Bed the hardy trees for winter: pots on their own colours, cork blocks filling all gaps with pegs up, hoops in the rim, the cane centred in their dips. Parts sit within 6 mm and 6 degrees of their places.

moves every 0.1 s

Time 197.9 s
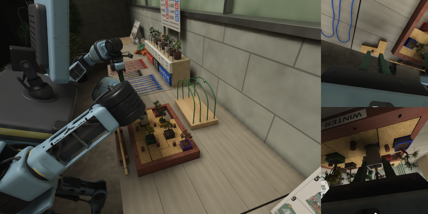C534 R468628422561576520470499595041e472563349 L435610480500600499542499409023e371585512

R499503501
R499505501
R499505500
R499505500
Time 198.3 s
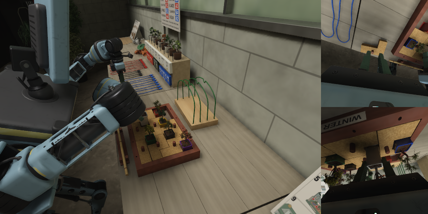C534 R468630423561576520470499595041e472564349 L435610481500600499542499409023e371585512

R500505500
R500505500
R500505500
R500506500
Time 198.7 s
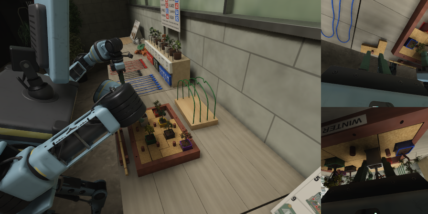C534 R468632423561576520470499595041e472565350 L435610481500600499542499409023e371585512

R500505500
R499505500
R499505500
R500506500
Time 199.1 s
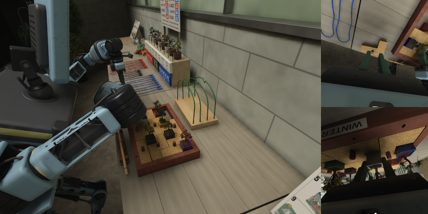C534 R468635423561576520470499595041e472566351 L435610480500600499542499409023e371585512

R500505500
R500505500
R500505500
R500505500
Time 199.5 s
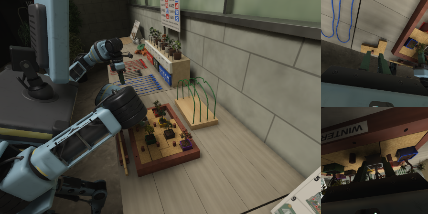C534 R468637423561576520470499595041e472568351 L435610480500600499542499409023e371585512

R500504500
R500503500
R500502500
R500501500500500500510
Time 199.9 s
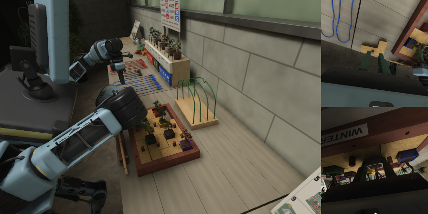C534 R468639423561576520470499595041e472569352 L435610480500600499542499409023e371585512

R500500500500500500509
hold
hold
hold
hold
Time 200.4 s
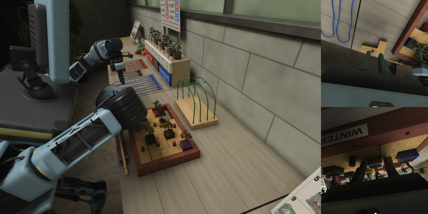C534 R468639423561576520470499595050e472569352 L435610480500600499542499409023e371585512

hold
hold
R496496498 L497504498500500500511
R492490497 L493510496499500500500
R487483496 L487519493
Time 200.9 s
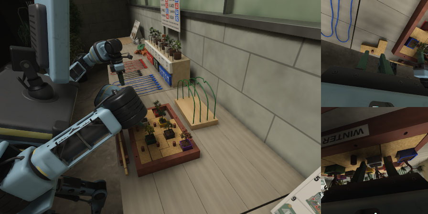C534 R466637422561576520470499595050e472567352 L434612480500600498542499409034e369586512

R484477494500500501500 L482527490500500500500
R486469490499500503500 L479530489501500500500
R492462485498500505500 L480529490501500500500
R499459479497500507500 L485522492
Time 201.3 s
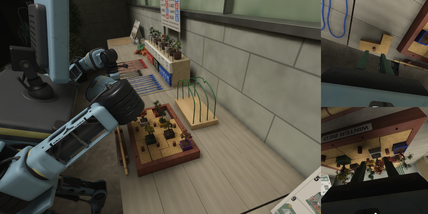C534 R460624418558579519470499595050e471560347 L426624476500600499542499409034e360589512

R506460475496500510500 L491514495
R511467468496501511500 L496506497
R513475462496501511500e513492453
R515485457496500511500
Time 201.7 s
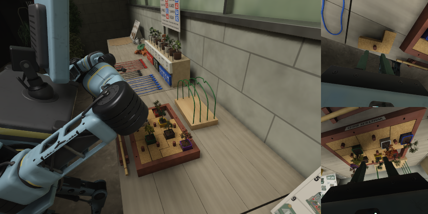C534 R463610407547587516470499596050e476555329 L423628474500600499542499409034e357590512

R516493454496500511500
R517499452496500510500
R517501452496500510500
R516501452496501510500e504512448
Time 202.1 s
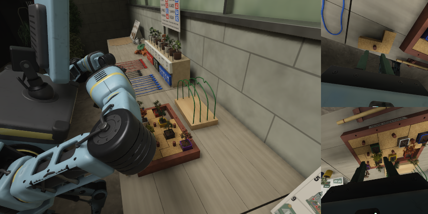C534 R469607386533594511470499595050e481560306 L423628474500600499542499409034e357590512

R516501452496501510500e499511450
R516501452496500510500
R516501452496500510500
R516500453497500509500 L500500500501500500500
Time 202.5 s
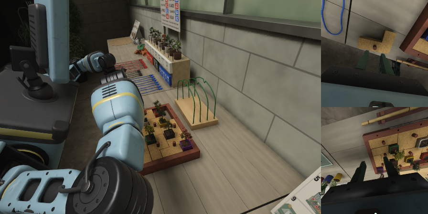C534 R477608362517598506470499595050e479566284 L423628474500600499542499409034e357590512

R516500453496500509500 L500500500
R515500456496501509500e487511463
R513500462497501508500e487507471
R509500473498500505500
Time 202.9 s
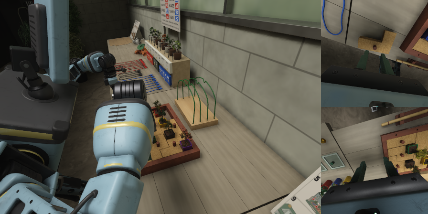C534 R482608345505600503471499596050e473571268 L423628474500600500542500409034e358590512

R506500484498500503500
R503500493
hold
hold
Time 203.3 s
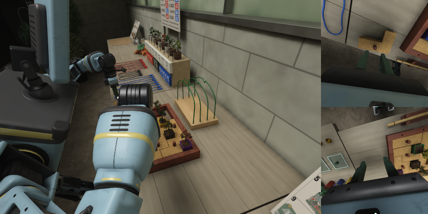C534 R484608339501600501471499596050e472573265 L423628474500600500542500409034e358590512

L500505500
L500511499
R500500500 L500519499
L500523499
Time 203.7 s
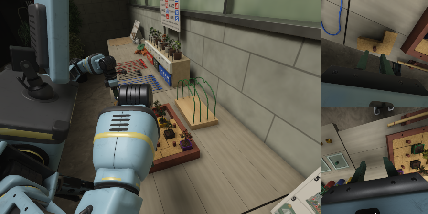C534 R484608339501600501471500596050e472573265 L423632474500600500542500409034e357591512

L500523499
L500519499
L500515500
L500511500
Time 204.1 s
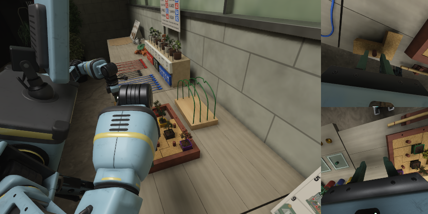C534 R484608339501600501471500596050e472573265 L423641473500600500542500409034e356593512

L500506500
L500502500
hold
L500500500500500500466
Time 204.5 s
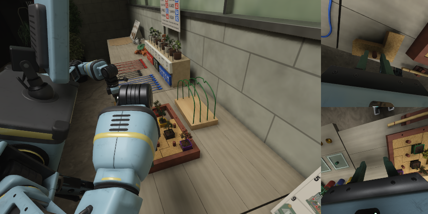C534 R484608339501600501471500596050e472573265 L423643473500600500542500409033e356593512

hold
hold
hold
hold
hold
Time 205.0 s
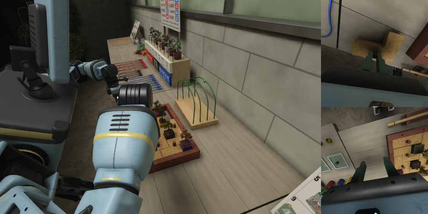C534 R484608339501600501471500596050e472573265 L423643473500600500542500409013e356593512

L500494500
L501486500499498500500
L503477499499492500500
L505471498500485500500
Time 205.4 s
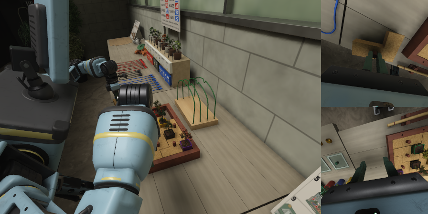C534 R484608339501600501471500596050e472573265 L424637473500600499547499412013e357592512

L507465497500476500500e515491502
L509461497500469501500e520488502
L510459497500466501500e523488500
L511459496499466500500e522488499
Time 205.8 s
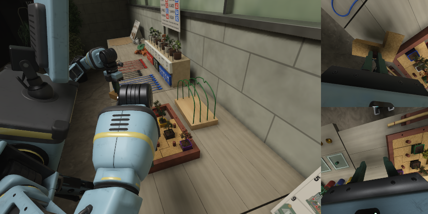C534 R484608339501600501471500596050e472572265 L427621472500600500579500439013e365588512

L512461496499466500500e523486498
L514464496500466500500e525484497
L520470494500466500500e530484495
L525477492500466500500e528481494
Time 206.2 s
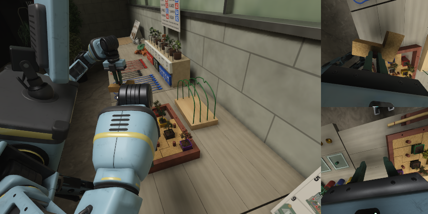C534 R484608339501600501471500596050e472573265 L435604469501600500600499492013e375581511

L531486490500466501500e530480492
L536492488500466500500e529478490
L539497487500466500500e529481489
L541499487500466499500e532486487
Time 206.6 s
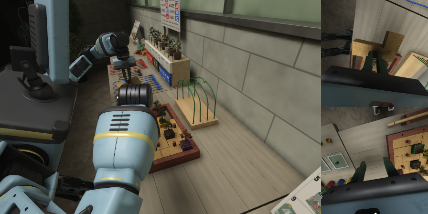C534 R484608339501600501471500596050e472573265 L451601464500600500590500543013e389572506

L541500487500466499500e534489485
L541500488500466500500e533489483
L542500487499466500500
L541501487500466500500
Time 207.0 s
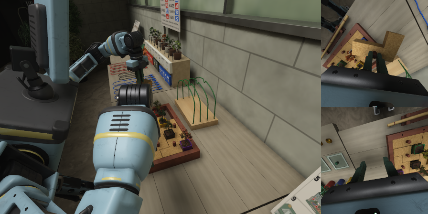C534 R484608339501600500471500596050e472573265 L469601458500600500558500582013e404568499

L541502487500466499500
L541503487500466499500
L541504487500466500500e530495474
L540506488500467500500e529495472
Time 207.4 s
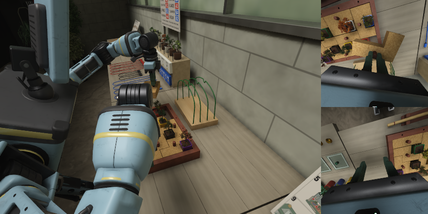C534 R484608339501600501471500596050e472573265 L486602452500600501510499600013e418565488

L538506488500469500500e526497472
L534505489500472500500
L525504492500479499500
L515503496500487499500
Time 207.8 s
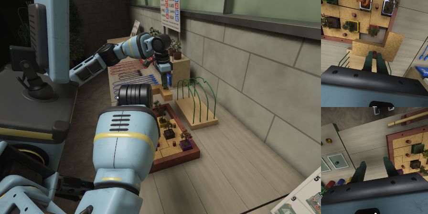C534 R484608339501600501471500596050e472573265 L499605447500600501473499596013e428565476

L507501499
L502500500500499500500
L500500500
hold
L500501500
L500506501
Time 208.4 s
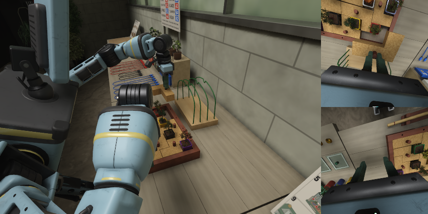C534 R484608339501600501471500596050e472573265 L500605447500600501471499596013e429565474

L500513501501499501500
L500521501
L500527500
L500531500
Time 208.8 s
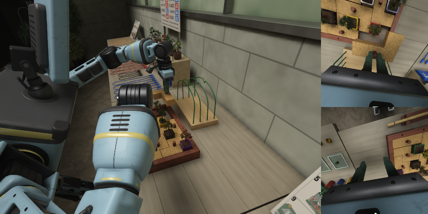C534 R484608339501600501471500596050e472573265 L500613447499600502470498595013e430569476

L500531500e499512506
L500530500e499511505
L500528499e500512504
L498521496e500509503
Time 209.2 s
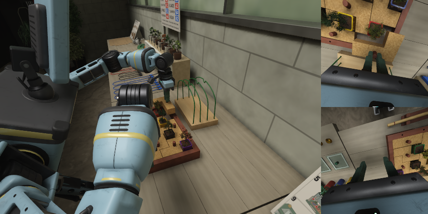C534 R484608339501600501471500596050e472573265 L500627447499600502470498595013e430575478

L497511493
L496504491
L495501491
hold
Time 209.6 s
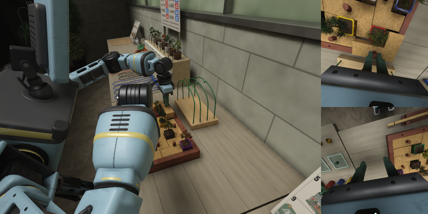C534 R484608339501600501471500596050e472573265 L498630444499600502470498595013e430576479

L499499498
hold
hold
L500501500
L500503500
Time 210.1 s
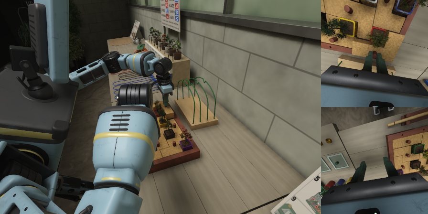C534 R484608339501600501471500596050e472573265 L498630443499600501470498595013e430576479

L500505500500500501500
L500505500
L500505499
L500505499
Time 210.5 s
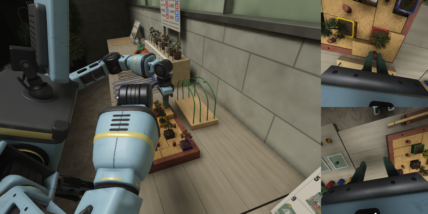C534 R484608339501600501471500596050e472573265 L498632443499600501470498595013e430577479

L500505500
L500505500
L499506500
L499506500
